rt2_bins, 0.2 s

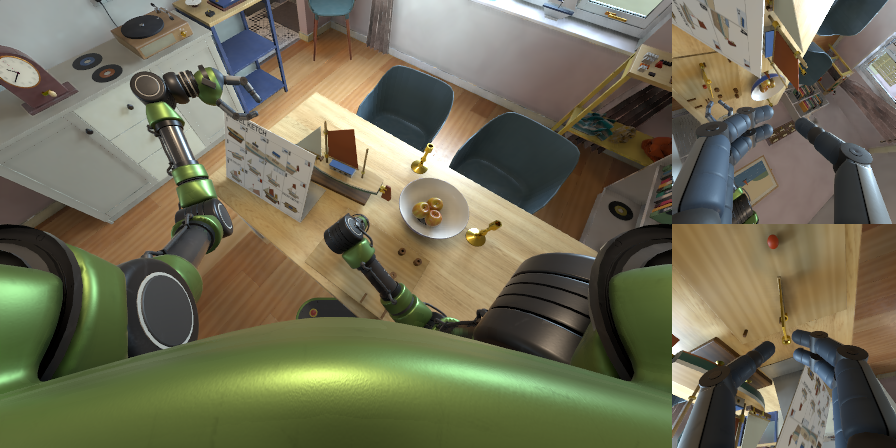R 380 -35 956, 20 17 -96, -61 79 2, 19, tips 0 -19 146, 12 17 146, -12 17 146. L 678 241 1228, 4 -84 -54, 77 -32 55, 24, tips 0 21 145, 12 -20 146, -12 -19 146. Base. Head 0 66. Camera 93 1 1689, 41 0 -91, 0 -100 0

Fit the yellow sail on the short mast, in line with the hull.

0 128 128 127 127 128 129 217 128 128 128 128 128 128 128 128 128 128 128 128 128 128 128 208 128 128 128 128 128 128 128 128 128 128 128 128 128 128
